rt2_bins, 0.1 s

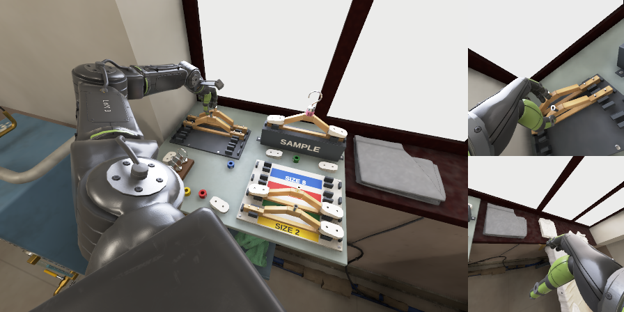R 579 -113 399, 0 0 -100, 100 0 0, 96, tips 15 -12 123, 21 106 124, 4 106 125, -13 107 122, -28 104 102. L 416 717 129, 0 0 -100, -81 -58 0, 36, tips 15 -21 125, 24 -72 125, 6 -72 125, -10 -40 66, -22 -39 60. Base. Head 54 48. Camera 69 67 639, 39 54 -74, 81 -59 0

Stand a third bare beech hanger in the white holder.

0 128 128 128 128 128 128 0 128 128 128 128 128 128 128 128 128 128 128 128 128 128 128 128 128 120 128 128 128 181 128 127 128 128 130 128 128 130 128 128 128 128 128 128 128 128 128 128 128 128
